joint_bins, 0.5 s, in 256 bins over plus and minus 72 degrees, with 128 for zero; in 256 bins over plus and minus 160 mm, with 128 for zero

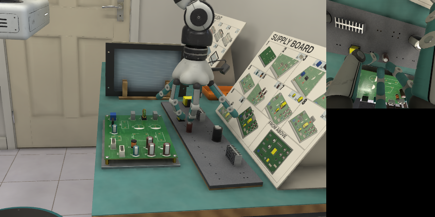R joints 17 45 102 0 32 110, 580 -157 59, 0 0 -100, -60 -80 0, 22, tips 0 -19 146, 113 -37 129, 11 15 147, -11 16 147, -112 -36 130. Torso joints 746. Base. Camera 366 -926 376, 17 92 -36, 99 -16 7

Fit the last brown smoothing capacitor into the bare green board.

130 134 124 128 126 126 36 128 128 128 128 128 128 128 128 128 128 128 128 128 128 128 128 128 128 128
